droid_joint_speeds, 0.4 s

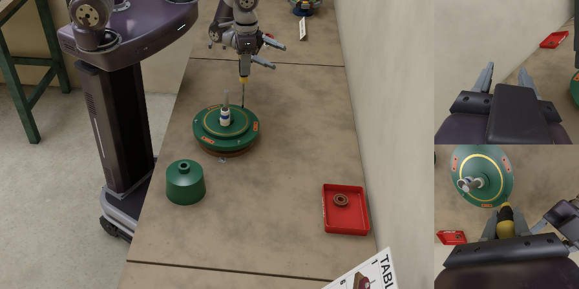R joints -35 25 29 85 0 41 -6, 407 54 219, 1 1 -100, -65 76 0, 30. L joints -3 26 73 100 1 -105 -40, 449 173 214, 100 -4 -7, -7 -76 -65, 56. Torso joints 790. Base. Camera 1014 -917 944, -44 60 -67, 81 59 -1

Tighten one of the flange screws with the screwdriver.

[0.01, 0.02, -0.01, -0.02, 0.03, 0.03, -2.23, 0.78, 0.00, 0.00, 0.00, 0.00, 0.00, 0.00, 0.00, 0.41, 0.000, 0.000, 0.000, 0.000]
